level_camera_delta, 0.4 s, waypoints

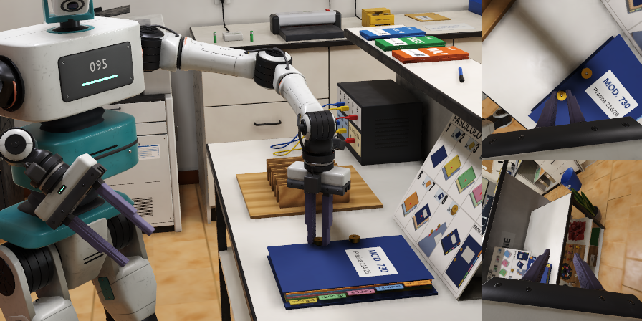R -207 573 1239, 74 65 -19, -67 73 -11, 60. L 143 740 1596, -1 100 0, 88 1 -47, 22. Base. Camera 786, -1 33 95, 100 4 0

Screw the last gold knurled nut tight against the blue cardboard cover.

R500500500 L500500499500593500478 B500500500
